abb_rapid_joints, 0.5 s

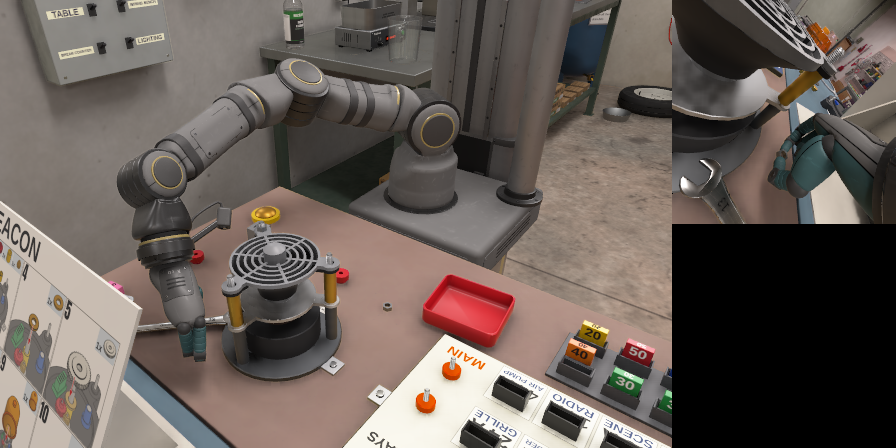R joints 37 68 66 59 -29 58 -54, 627 26 22, 0 0 -100, 52 86 0, 3, tips 14 27 90, 15 48 91, 6 37 54. Torso joints 488. Base. Camera 852 441 470, -65 -55 -52, -64 77 -2
MoveAbsJ [37.1,68.4,66.3,58.7,-29.4,58.0,-54.3], vmax, fine, tool0;
g_MoveTo 2.9;
Set_thumb [14.3,27.3,89.9];
Set_index [15.3,48.3,91.3];
Set_middle [5.5,37.3,53.6];
Set_torso [487.8];
Set_base [0.0,0.0,0.0];

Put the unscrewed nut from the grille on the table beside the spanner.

MoveAbsJ [39.2,69.9,66.5,63.3,-31.0,54.3,-54.6], vmax, fine, tool0;
g_MoveTo 0.0;
Set_thumb [14.7,30.1,88.9];
Set_index [16.0,44.9,89.9];
Set_middle [5.5,36.9,54.0];
Set_base [-0.1,0.1,0.0];
